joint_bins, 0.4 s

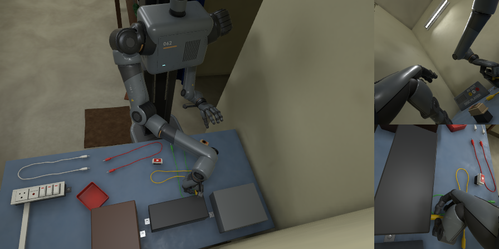R joints 35 6 -29 67 20 -96 166, 619 -84 44, 40 40 -82, -55 -62 -57, 0, tips 15 36 107, 25 55 108, 6 45 63, -14 43 56. L joints -48 12 -37 109 19 51 -32, 335 133 99, 94 0 -35, -35 0 -94, 96, tips 17 13 122, 29 -106 123, 6 -107 125, -18 -107 121. Torso joints 724. Base. Camera 791 -381 1049, -44 34 -83, 41 90 15

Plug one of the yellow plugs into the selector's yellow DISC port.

134 126 130 118 130 129 130 1 128 128 128 128 128 128 128 128 128 128 128 128 128 128 128 128 128 128 128 255 128 128 128 128 128 128 128 128 128 128 128 128 128 128 128 128
